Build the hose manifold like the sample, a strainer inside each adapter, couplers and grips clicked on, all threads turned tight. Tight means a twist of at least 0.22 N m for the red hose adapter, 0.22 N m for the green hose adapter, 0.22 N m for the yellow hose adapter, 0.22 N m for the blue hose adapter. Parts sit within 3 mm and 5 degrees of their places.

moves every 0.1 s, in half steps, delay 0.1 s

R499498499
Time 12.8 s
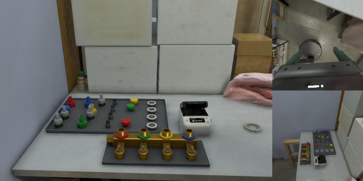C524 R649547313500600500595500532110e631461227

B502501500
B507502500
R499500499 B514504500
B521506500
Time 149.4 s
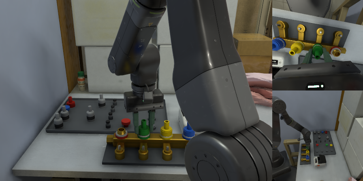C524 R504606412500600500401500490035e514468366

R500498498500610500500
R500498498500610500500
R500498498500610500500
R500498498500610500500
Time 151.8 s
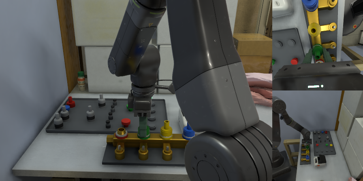C524 R504607412500600501481500402035e514468366

R502496500498586498500
R502496500498540500500
R502496500500510500500
hold
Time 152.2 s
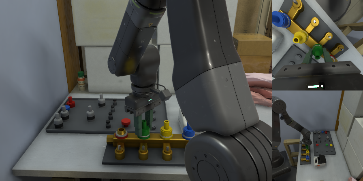C524 R504607412500600500429500429035e514468366

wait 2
R502494500498500500512
hold
R502496500500498500500
hold
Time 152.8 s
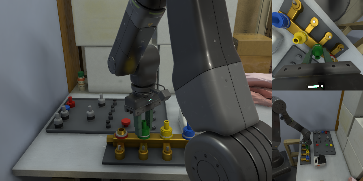C524 R504607412500600500428500430035e514468366

R502498498
hold
R502498498500476500500
R502500498500432500500
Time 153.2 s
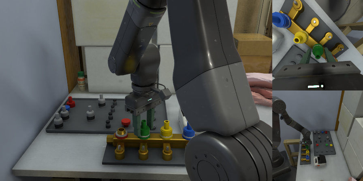C524 R504606412500600500429500430047e514468366

R500500498500402500500
R500500498500392500500
R502498500500390500500
R502498500500390500500
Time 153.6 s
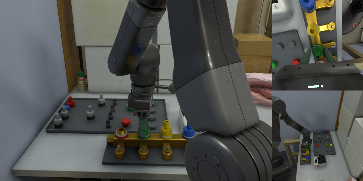C524 R504606412500600500496500400047e514468366

R500498500498392500500
R500500498498392500500
R500500498500390500500
R502498498500390500500
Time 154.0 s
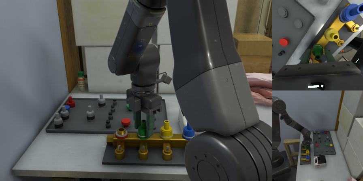C524 R504606412500600500571500430047e514468366

R502498500500392500500
R500500500500392500500
R500500500500390500500
R500498500500390500500
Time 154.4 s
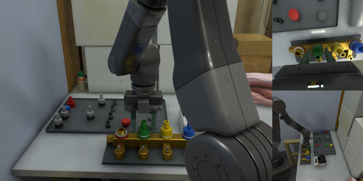C524 R504606412500600500600500505047e514468366

R502498498500392500500
R502500498498392500500
R500500500498392500500
R500500500500390500500
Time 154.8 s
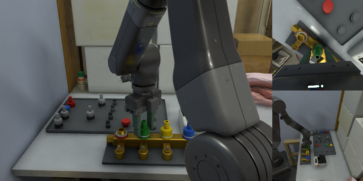C524 R504606412500600500564500577047e514468366

R502498498500390500500
R502498498500392500500
R500498500500392502500
R500500498500390502500
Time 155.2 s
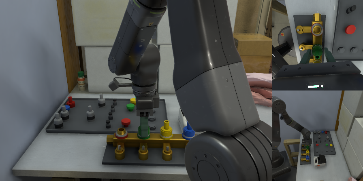C524 R504606412500600500487500599047e514468366

R502500498500390500500
R502500498500392500500
R500498500500392500500
R500498500500390500500
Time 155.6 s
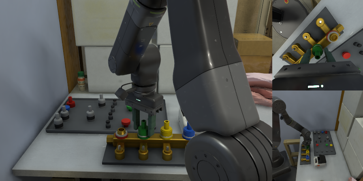C524 R504606412500600500418500557047e514468366

R500498500500416500500
R502500498500460500500
R502500498
hold
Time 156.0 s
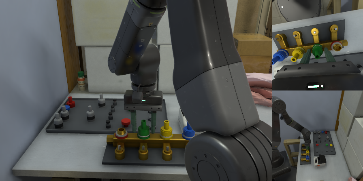C524 R504606412500600500401500511047e514468366

hold
R500498500500500500460
R500498500500500500460
R502500498500500500460
R502500498
R500500498500500500490
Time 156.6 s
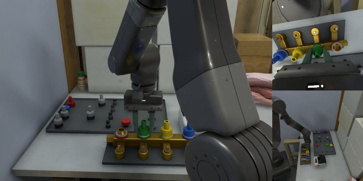C524 R504606412500600500401500511035e514468366

R500500498500500500490
R500500498500524500490
R500500498500568500500
R500500498500596500500
R500500500500606500500
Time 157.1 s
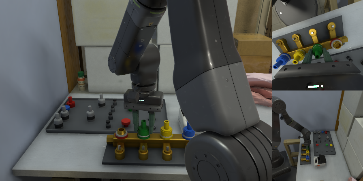C524 R504606412500600499406500534035e514468366

R500500500502608500500
R500500500502606500500
R500500500500606500500
R500500500500606500500
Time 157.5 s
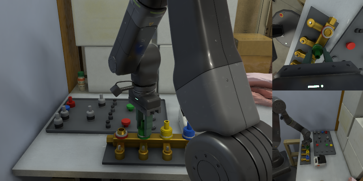C524 R504606412500600500459500591035e514468366

R500500500500606500500
R500498500500606500500
R498498500500606500500
R500498500500606498500
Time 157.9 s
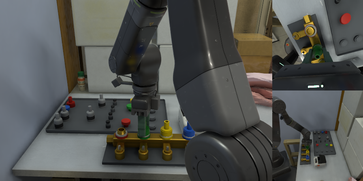C524 R504606412499600500537500593035e514468366

R500498502500606498500
R500498502502606500500
R500498502502606500500
R500498502502606498500
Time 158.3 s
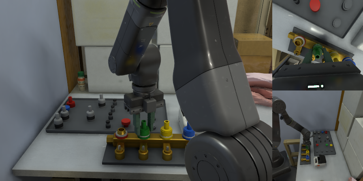C524 R504606412500600500589500546035e514468366

R500498502502606498500
R500498502502606498500
R500498502502606498500
R502498502500606498500
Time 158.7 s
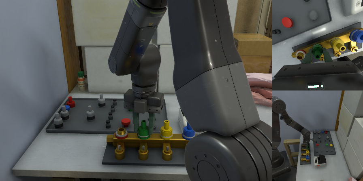C524 R504606412499600500595501468035e514468366

R502498502500606498500
R502498502500606498500
R502498502500594498500
R502498500500574498500
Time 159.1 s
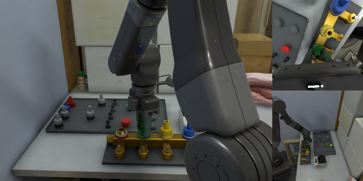C524 R504606412499600500543500410035e514468366

R500498500500550500500
R500498500500526500500
hold
hold
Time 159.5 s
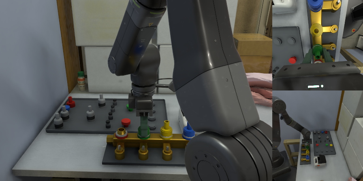C524 R504606412500600500500500400035e514468366

R500498500500506500512
hold
hold
hold
hold
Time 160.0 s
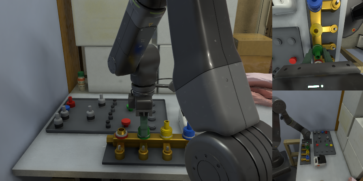C524 R504606412501600500499500400041e514468366

hold
R502494500
R502470500
R500444498500498500500
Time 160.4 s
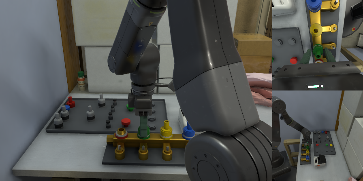C524 R504605412501600499497499400047e514468366

R498436500502486500500
R495442505502474498500
R491452510500470498500
R488460514500468498500
